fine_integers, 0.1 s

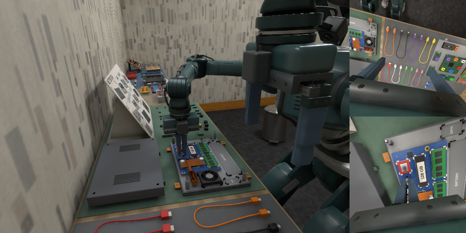R 471 -35 41, 0 0 -100, -100 0 0, 5. L 398 325 266, 0 0 -100, 0 100 0, 110. Base. Camera 570 576 407, -12 -92 -37, -99 15 -5
47110,-3546,4115,-22182,22244,55,515,39771,32514,26581,-14,31412,-12,11000,0,0,0

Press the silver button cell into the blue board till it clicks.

47111,-3545,3616,-22182,22251,56,757,39773,32514,26581,-13,31411,-13,11000,13,8,2
